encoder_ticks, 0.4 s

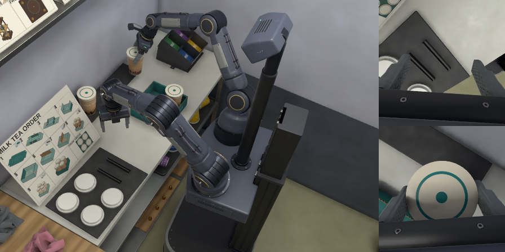R joints 7 37 -12 72 8 48 -52, 632 -329 191, 38 20 -90, 48 -87 1, 86. L joints -16 36 1 86 -22 66 -26, 506 116 196, 0 0 -100, -79 -61 0, 87. Torso joints 522. Base. Camera -65 1069 1564, 16 -61 -77, -93 -36 9
2126,2471,1914,2863,2136,2598,1458,86,1866,2454,2055,3028,1803,2797,1755,87,522,0,0,2048

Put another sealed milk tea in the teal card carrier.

2095,2315,1929,3140,2111,2496,1424,76,1866,2455,2055,3028,1803,2796,1755,87,522,0,0,2048
